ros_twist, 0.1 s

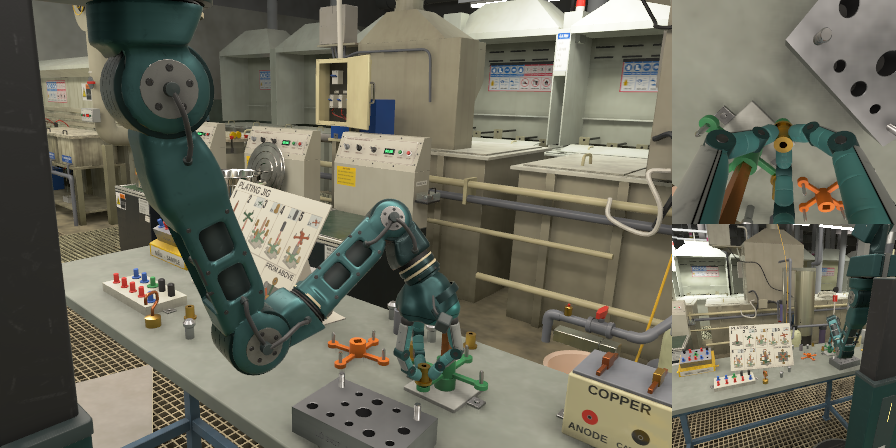R 430 -143 65, 0 0 -100, -33 94 0, 13, tips 0 -15 151, 13 7 151, -13 7 151. Base. Camera -225 -583 491, 70 68 -24, 70 -71 1

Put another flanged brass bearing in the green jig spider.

twist: {linear: {x: 0.001, y: 0.000, z: -0.015}, angular: {x: 0.00, y: 0.00, z: 0.00}}
gripper: {position: 0.000}
thumb: {thumb_x: 0.000, thumb_y: 0.000, thumb_z: 0.000}
index: {index_x: 0.000, index_y: 0.000, index_z: 0.000}
middle: {middle_x: 0.000, middle_y: 0.000, middle_z: 0.000}
cmd_vel: {linear: {x: 0.000, y: 0.000}, angular: {z: 0.00}}
